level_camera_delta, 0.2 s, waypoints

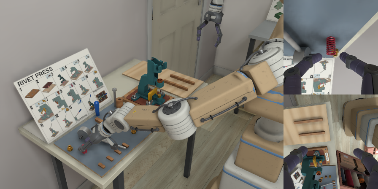R 326 566 1313, -13 98 -12, 69 0 -72, 89, tips 0 -53 146, 0 53 146. L -232 796 825, -63 73 26, -37 1 -93, 33, tips 0 25 146, 0 -24 147. Base. Camera 853, 0 56 83, 100 0 0

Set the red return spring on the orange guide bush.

R500500500500500500501i500500500 L500518499499499500500t500501500i500500500 B500500500
